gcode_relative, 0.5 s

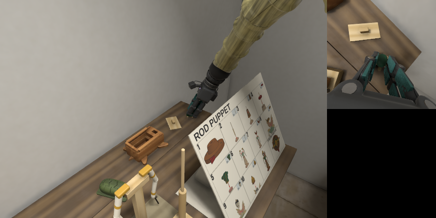R 802 -382 33, 39 15 -91, 37 -93 1, 26. Camera 454 333 587, 48 -67 -57, -83 -56 -4

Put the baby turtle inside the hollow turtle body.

G91 G1 X0.7 Y0.2 Z-0.4 A0.0 B0.0 C0.0 S0.0
